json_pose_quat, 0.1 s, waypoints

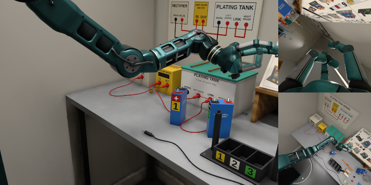R 610 -416 283, 28 -94 21, 32 30 90, 29, tips 0 29 106, 17 10 152, -17 10 152. Base. Camera -183 -644 437, 67 66 -35, 70 -71 0
{"arm": {"position": [0.610, -0.416, 0.283], "rotation": [0.776, 0.592, 0.214, -0.046], "gripper": 0.029, "thumb": [0.000, 0.029, 0.106], "index": [0.017, 0.010, 0.152], "middle": [-0.017, 0.010, 0.152]}, "base": [0.000, 0.000, 0.000]}

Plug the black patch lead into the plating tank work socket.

{"arm": {"position": [0.594, -0.420, 0.268], "rotation": [0.713, 0.692, 0.114, -0.009], "gripper": 0.030, "thumb": [0.000, 0.029, 0.104], "middle": [-0.018, 0.011, 0.152]}, "base": [0.001, 0.000, 0.000]}
